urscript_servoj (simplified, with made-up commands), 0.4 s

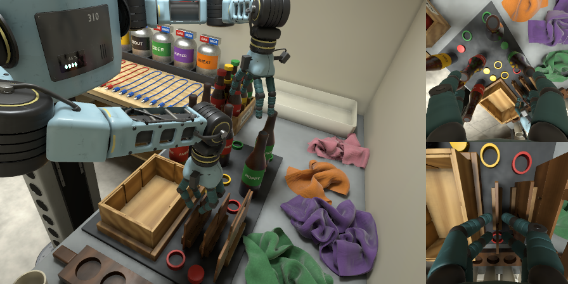R joints 87 22 -102 86 88 -77 65, 491 -60 120, 0 0 -100, 100 -1 0, 14, tips 19 -15 131, 19 15 131, -19 15 131, -19 -15 131. L joints 95 41 -82 92 -87 101 14, 506 177 295, 0 0 -100, 79 -62 0, 112, tips 19 66 131, 19 -66 131, -19 -66 131, -19 66 131. Torso joints 745. Base. Camera 651 -456 608, -28 76 -59, 90 42 11
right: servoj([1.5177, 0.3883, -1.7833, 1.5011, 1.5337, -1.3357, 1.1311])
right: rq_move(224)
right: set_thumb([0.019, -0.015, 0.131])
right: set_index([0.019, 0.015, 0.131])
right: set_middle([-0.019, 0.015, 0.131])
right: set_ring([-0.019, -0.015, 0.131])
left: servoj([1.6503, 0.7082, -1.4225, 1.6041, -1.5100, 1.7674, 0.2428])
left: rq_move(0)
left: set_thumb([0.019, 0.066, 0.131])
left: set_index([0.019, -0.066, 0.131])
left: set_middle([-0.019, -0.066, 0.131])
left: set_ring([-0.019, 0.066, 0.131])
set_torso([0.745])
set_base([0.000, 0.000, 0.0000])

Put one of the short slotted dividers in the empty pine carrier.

right: servoj([1.4902, 0.3798, -1.7935, 1.4833, 1.5119, -1.3117, 1.1288])
right: rq_move(254)
right: set_thumb([0.019, -0.005, 0.131])
right: set_index([0.019, 0.007, 0.131])
right: set_middle([-0.019, 0.007, 0.131])
right: set_ring([-0.019, -0.007, 0.131])
